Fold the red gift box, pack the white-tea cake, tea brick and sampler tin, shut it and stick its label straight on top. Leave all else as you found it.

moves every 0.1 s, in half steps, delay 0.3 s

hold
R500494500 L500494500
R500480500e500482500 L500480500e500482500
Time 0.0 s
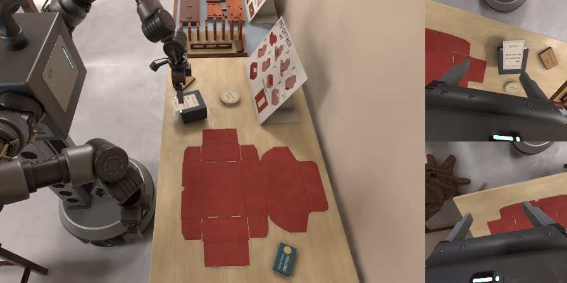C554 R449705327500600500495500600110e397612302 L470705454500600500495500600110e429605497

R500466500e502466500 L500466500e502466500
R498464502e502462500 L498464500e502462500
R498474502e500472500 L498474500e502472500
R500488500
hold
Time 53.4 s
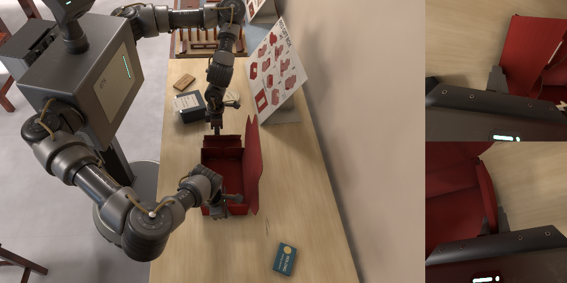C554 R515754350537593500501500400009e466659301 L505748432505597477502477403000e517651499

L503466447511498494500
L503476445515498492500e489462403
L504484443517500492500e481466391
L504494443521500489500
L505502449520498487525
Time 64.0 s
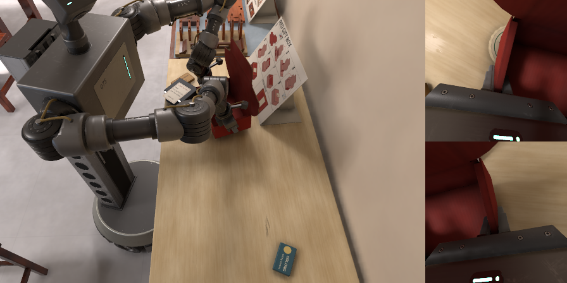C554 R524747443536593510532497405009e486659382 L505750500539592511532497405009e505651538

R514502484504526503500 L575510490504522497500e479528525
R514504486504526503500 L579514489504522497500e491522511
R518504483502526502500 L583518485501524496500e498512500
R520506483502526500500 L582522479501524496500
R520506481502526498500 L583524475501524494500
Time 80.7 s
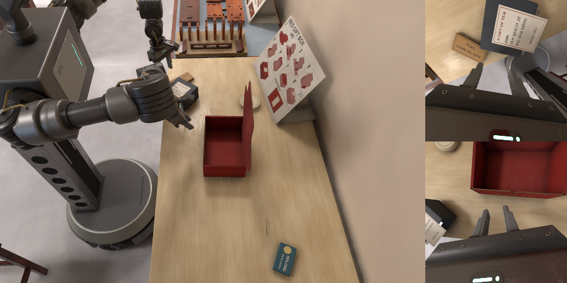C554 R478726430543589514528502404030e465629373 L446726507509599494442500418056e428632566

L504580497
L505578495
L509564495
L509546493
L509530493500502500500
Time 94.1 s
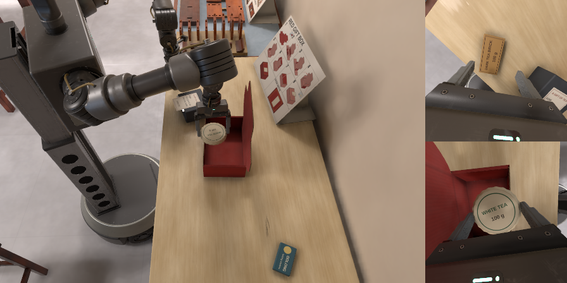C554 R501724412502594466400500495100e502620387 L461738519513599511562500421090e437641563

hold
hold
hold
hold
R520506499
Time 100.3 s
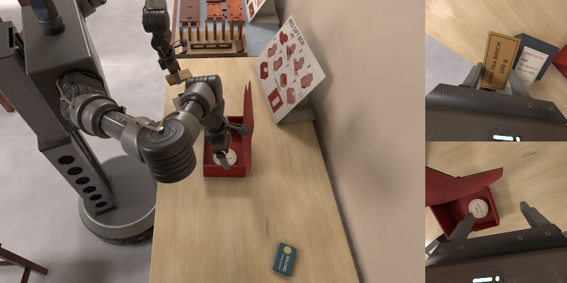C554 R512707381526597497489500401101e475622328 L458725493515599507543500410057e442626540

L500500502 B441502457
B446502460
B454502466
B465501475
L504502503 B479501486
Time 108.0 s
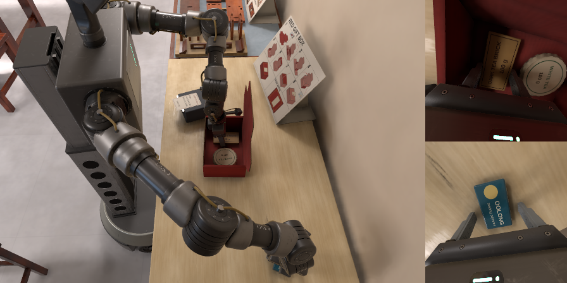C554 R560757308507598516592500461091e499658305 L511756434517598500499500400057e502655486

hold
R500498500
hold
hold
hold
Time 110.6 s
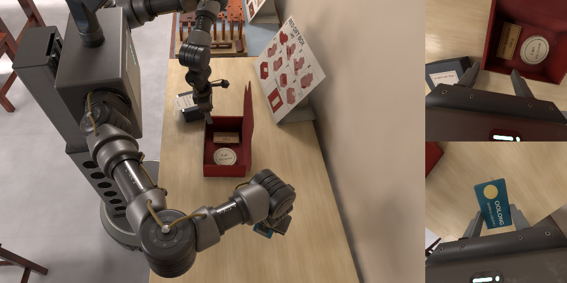C554 R539715328509598515588499453057e481641290 L497727445518598500498500400068e499628493

R446430596500522502500e514438528 L477520618
R451436603500524502500e524430541 L478520620
R454438607500524502500e525418553 L477520616
R454438609500524502500e524414559 L481516597
R452440607502524502500e521416570 L485510573
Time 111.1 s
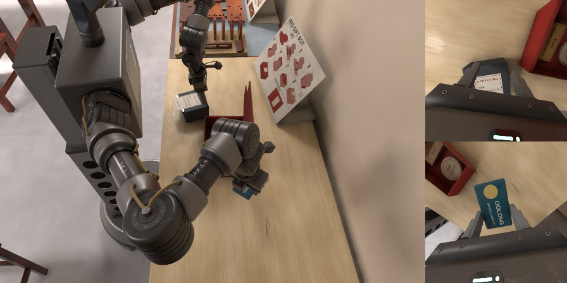C554 R524695350511598514581499441057e478625292 L491732476518598499499500400068e497632522

R451440603502526502500 L493506537
R453444603502526502500 L497502510
R461472600500526502500
R467508599500526502500e540452602
R474548596502526502500e555476612
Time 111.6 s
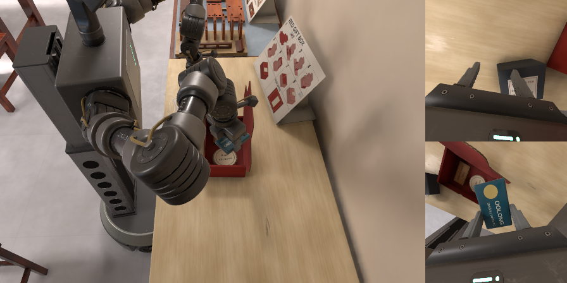C554 R511677381514598511563499423057e486599314 L488735496517598499498500400068e487636547

R482578595502526500500e571500626
R484592591502526500500e577520639
R484592589502526502500e568532646
R484592591502526502500e560544649
R482594591500528500500e556568650
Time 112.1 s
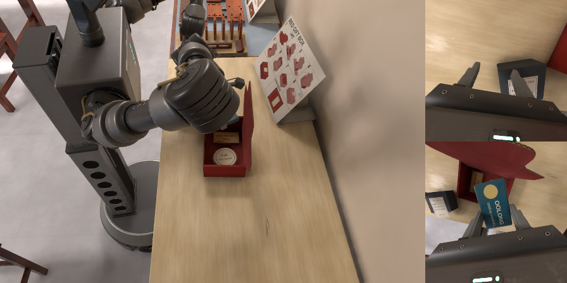C554 R505690406516598507543499410057e501594347 L488735496517598500499500400068e487636547

R482596589500532500500e544578646
R483596583502534500500
R484586561502536498500
R483570539502536498500
R489540520502524500500
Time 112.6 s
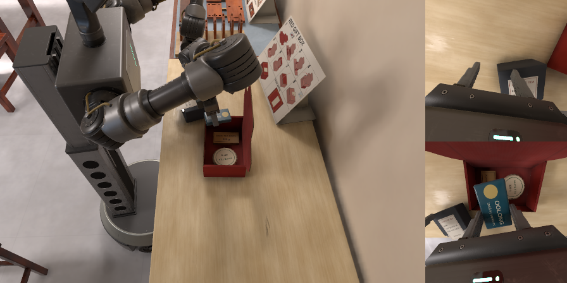C554 R501713427516599502519499402057e513607378 L488735496517598500499500400068e487636547

R495514507
hold
R498500498500500500500
hold
hold
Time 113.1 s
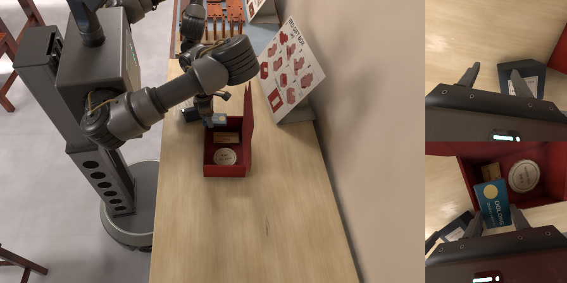C554 R499725434517599500499500400057e515619395 L488735496517598500499500400068e487636547

R526508501
R553522501500498500500
R561544500
R554564499500498500500e520552487
R532582500e518566502
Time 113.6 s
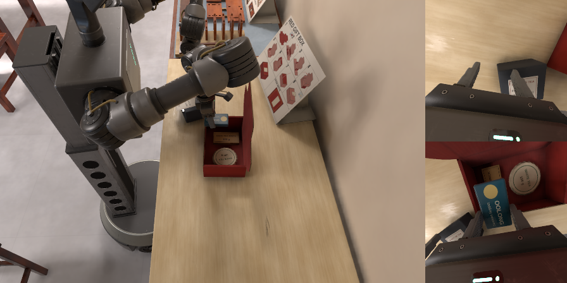C554 R504727434517599500499500400057e517622393 L487735496517598500499500400068e487636547

R510588501e512574517
R498574500
R498550500
R500530500
R500520500500498500511
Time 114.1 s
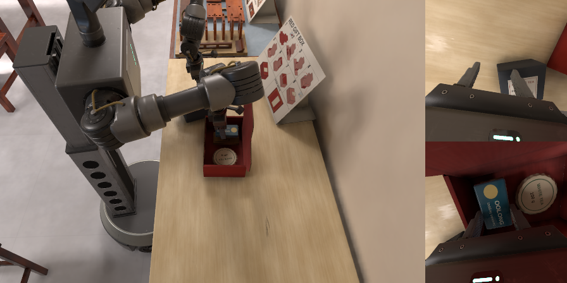C554 R511747434517599499500499400057e521639394 L488735496517598500499500400068e487636547

R498510498
hold
R500500500
hold
hold
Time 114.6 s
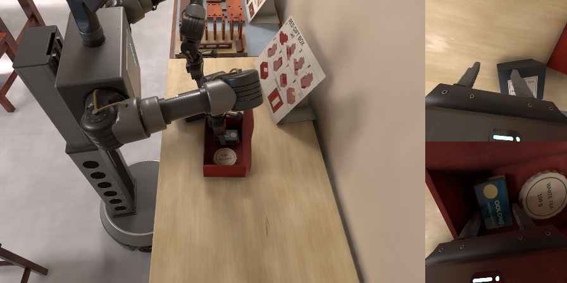C554 R511752434517599500501500400068e521643394 L488735496517598500499500400068e487636547

hold
R500480500 L523486505500510502500
R500458500 L548470510500522502497
R498428500 L571454515501538504500
R494408501 L585446519501552504500
R476406499e481416494 L595440520501558504497
R456422500500500500500e477426507 L591442520501556504497
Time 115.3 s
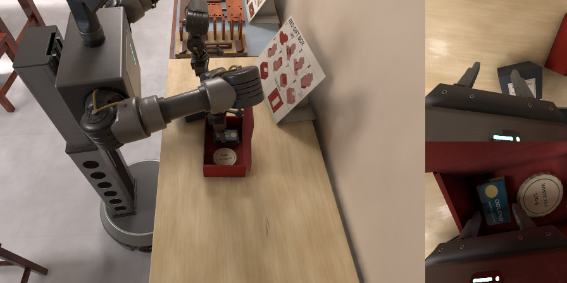C554 R511744434517599500501500400068e521636393 L497730498515599498482500402066e483633553

R443446499e478448519 L579450516503546504500
R445470499e481470525 L558462512502530502500
R466488499 L531480506500516500500
L510494503
hold
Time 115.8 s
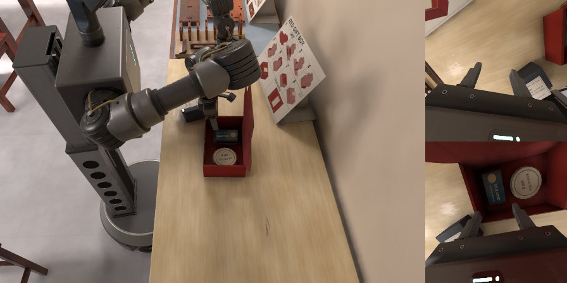C554 R500725434518598500501500400068e515620395 L518716502509599493442499418062e479625554

R500500500
L500500500 B499500499
B492500490
B478501473
R496498497 L496496497 B464502454
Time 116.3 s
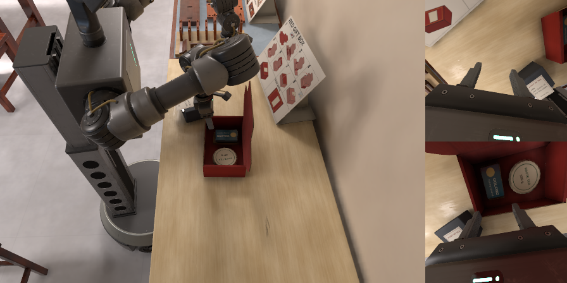C554 R499725434517599500501500400068e515619395 L520715503509599492440499420062e479625554

R491496491502502498500 L491492491 B454503442
L493492491 B449503437
L497498496502500500500 B448503437
B454503444
B465502457
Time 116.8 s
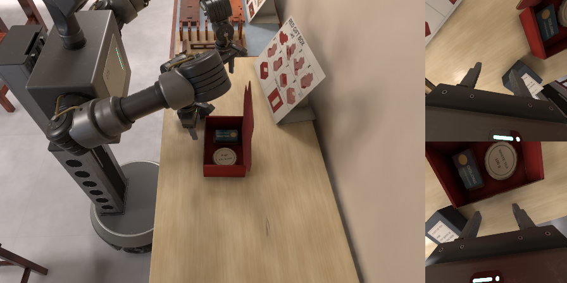C554 R478725416517598497484500401068e488619375 L510715480508599491428500431062e479625537

L504502503 B480501476
R506502503
L507506505
R506502503
hold
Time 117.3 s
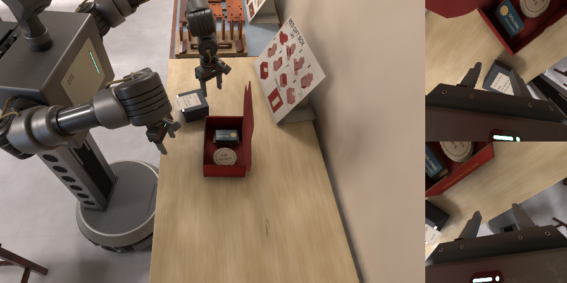C554 R459725404517598495471500404068e464619363 L500714463507599491419500441062e477625524

R496498499500498500500
hold
hold
hold
hold
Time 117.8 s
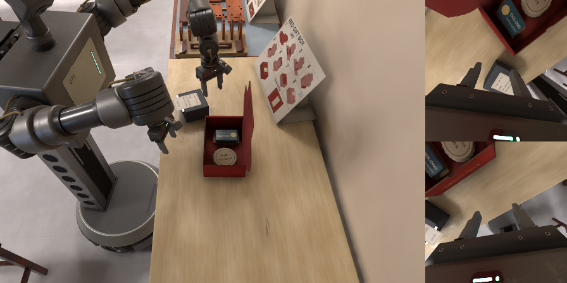C554 R460725405517598495472500404068e465619363 L500715464507599491419500441062e477625524

hold
hold
B503500505
B508500511
B508500512
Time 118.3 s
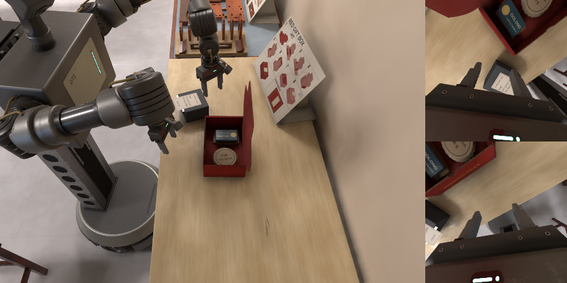C554 R460725405517598495472500404068e465619363 L500715464507599491419500441062e477625524

hold
hold
hold
hold
hold
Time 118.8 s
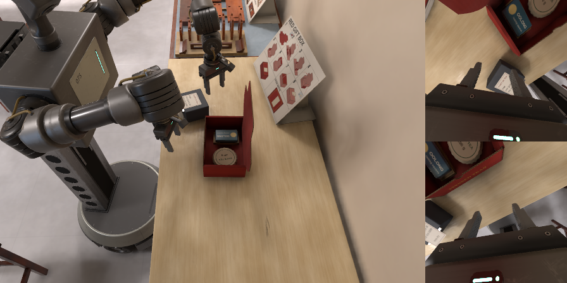C554 R464725407516599495474500403068e469619365 L502716468506599491421500439062e477625527

hold
R524476497500484502500 L518472496500506500500
R545452492500464502497 L535440489502516500497
R570438481501446504500 L554418481502526502500
R591438470501434504500 L573414476504536501500
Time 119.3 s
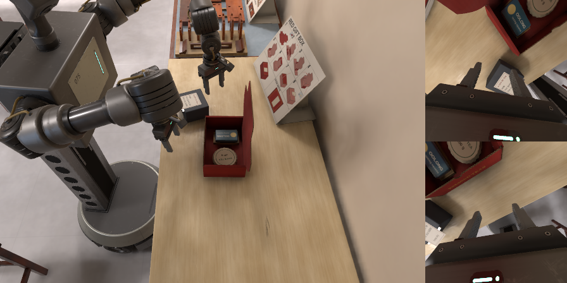C554 R465723407516599496479500402068e468618363 L503713467506599491420500440062e476624526

R604446462501428506500e478476424 L592432476504550501496
R611456457499422504496e480482444 L602458478506562501497
R613458455499420504500e485486466 L597486483506562501500
R611456453499418504500e491486491 L579502485504552499500
R609452455496416503500e494482519 L545508492502530500500
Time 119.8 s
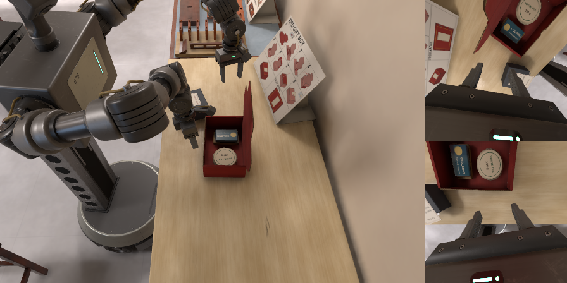C554 R489708399512599505538500407061e463611344 L524695462501600493403499475056e478613508

R610450459496416501496e500484546
R608454463494416503500e511500569
R606464464494418501500e523524584 L501500504500500498500
R594486467496428501500e529546583
R575506472496444499500e530560573
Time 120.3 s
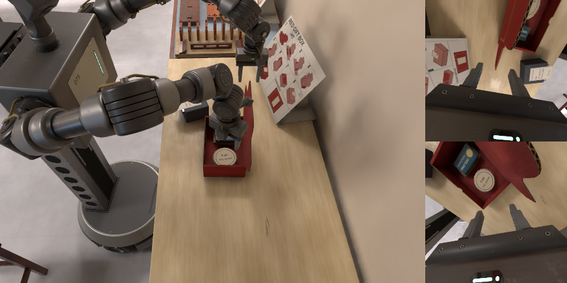C554 R519696387502600507592501460057e463608351 L534695460499600494400499499056e480615494

R542510484498468498500e518542544 L500500498
R513506494
hold
hold
hold
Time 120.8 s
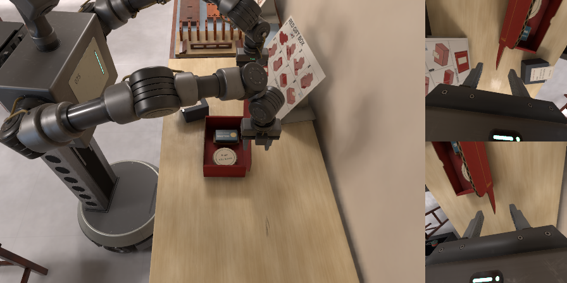C554 R535695381499600506600501500057e468618366 L535696460500600494400500500056e480615494

hold
L500500500
hold
hold
L498498500
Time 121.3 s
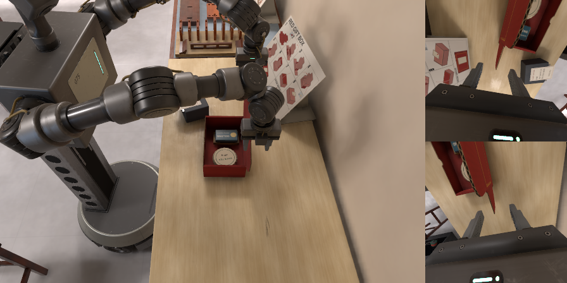C554 R535695381500600505600500500057e468618366 L535695460500600494400500499056e480615494

hold
hold
R494512501 L498512498
R490524501500502500493e506512485 L497524496500502500493
R488540502e511526480 L497540494500504500500
R492550501500502500488e511532478 L497550494500504500489
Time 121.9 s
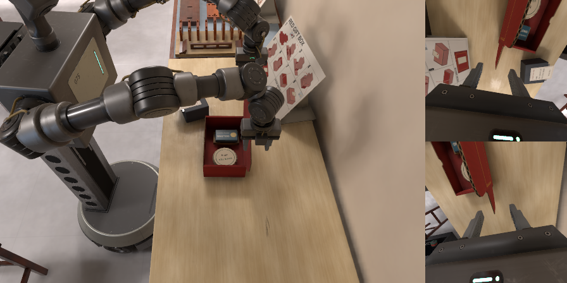C554 R535695381500600505600500500057e468618365 L535695460500600494400500499056e480615494

R496546501e510534487 L499546496
R498532502e509530495 L500532498
R498516500 L498516500
L498504500
hold
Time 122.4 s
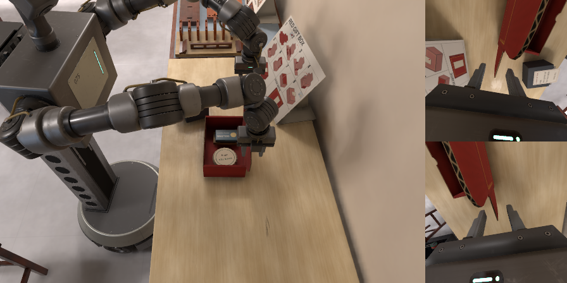C554 R533705381500600505600500499045e470624361 L534705459499600494400499502045e482621495

R498500500500500500460 L500500498500500500460
R500500500500500500460 L500500500500500500460
R500500500500500500460 L500500500500500500460
R500498500500500500465 L500498500500500500460
hold
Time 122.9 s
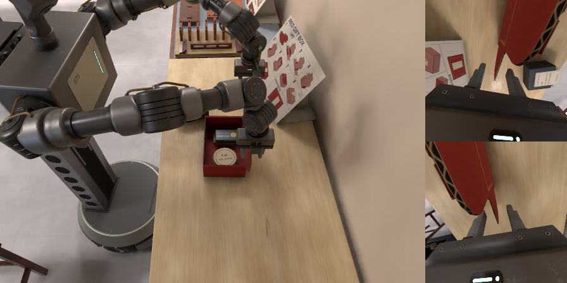C554 R533708381500600505600500499045e471626361 L534707459500600494400500502045e482622496

hold
R500500500
hold
L500500500
hold
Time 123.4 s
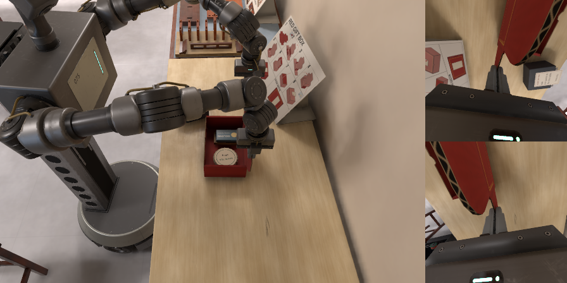C554 R533707381500600505600500499002e471626361 L534707459499600494400500502002e482622495

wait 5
L502502500
hold
hold
R492500501500516500500 L492502499500484500500
R482500502500536500500 L484502498500464500500
R473500506500560500500 L473502496500438500500
R469500510500580500500 L468502490500418500500
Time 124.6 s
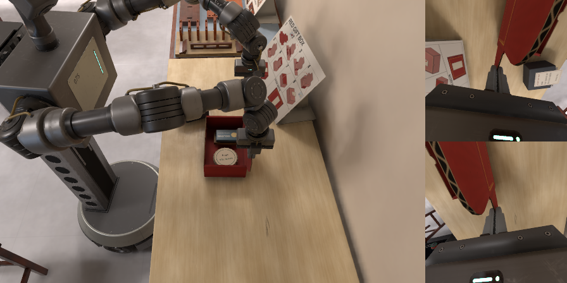C554 R533707381500600505600501497002e471626361 L534707459499600494400499501002e482622495

R466502519502594498500e496500458 L466502484500404498500
R467502525501602496500e494492467 L467502478500398498500e498500512
R466504529503600494500e495492474 L466504472497398494500e498494502
R468506533505598489500e497500476 L468506470495400491500e497492496
R468510533508592483500e495498476 L466510468492406483500e497492496
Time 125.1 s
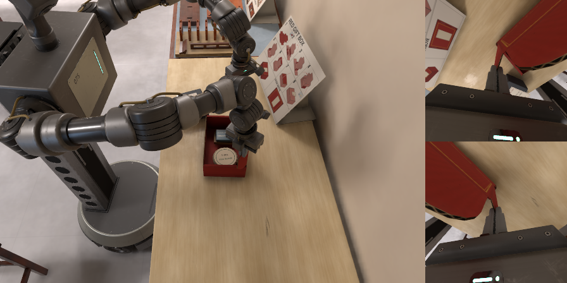C554 R524707384506600503569498427002e470625349 L525707455506600496429501430002e482623503

R466514533511584476500e495502478 L466514470491416477500e501500494
R463520525512564468500e497510474 L463520479490436469500e504508497
R462526517509538462500 L462524487489462463500e503510496
R461534507507518459500 L461530493492482459500e503504479
R458540502502506453500 L457536498498492454500e504500443
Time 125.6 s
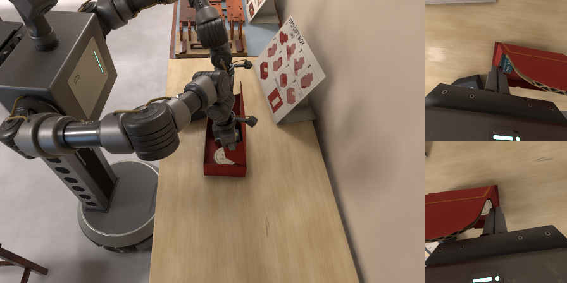C554 R516710392528596499496500400002e469625342 L517711448528596500500500400002e482623503

R460544499500500454500e514526528 L460540499500498454500e504502409
R466544499500500456500e517516566 L466540501500500456500e497504369
R474538499499500466500e516504587 L476534499499500466500e485506359
R482530500499500476500e510502587 L486524500501500476516e479510374
R490518501500500488500e505502556 L492512499500500486500e484508423
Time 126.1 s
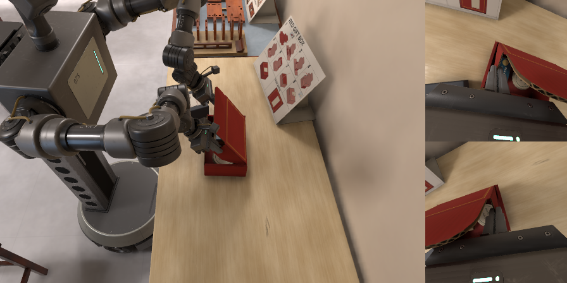C554 R506720393566575498490506401002e471630347 L506720447566575500507494400002e483624483

Le494504473
L500500500
L498498500
L482484502e477468467
L463466509500500502504e463446452
